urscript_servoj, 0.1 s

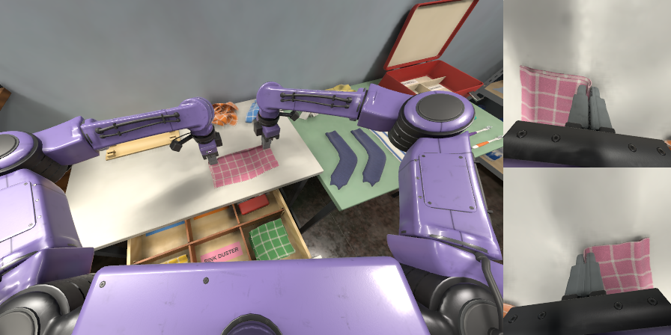R joints 106 22 67 85 -47 -90 -23, 536 -70 142, -1 -1 -100, -95 -31 1, 2. L joints 98 42 79 107 -55 -100 23, 470 129 143, -1 0 -100, 95 30 -1, 7. Torso joints 690. Base. Camera 119 -2 649, 53 -2 -85, -3 -100 0
servoj([1.8449, 0.3862, 1.1757, 1.4894, -0.8190, -1.5760, -0.4032]) # right
rq_move(248) # right
servoj([1.7089, 0.7290, 1.3818, 1.8733, -0.9521, -1.7449, 0.4049]) # left
rq_move(237) # left
set_torso([0.690])
set_base([0.000, 0.000, 0.0000])

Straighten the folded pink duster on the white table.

servoj([1.8222, 0.3584, 1.1737, 1.4383, -0.8296, -1.5633, -0.4274]) # right
rq_move(255) # right
servoj([1.6923, 0.7238, 1.3777, 1.8401, -0.9737, -1.7307, 0.3728]) # left
rq_move(238) # left
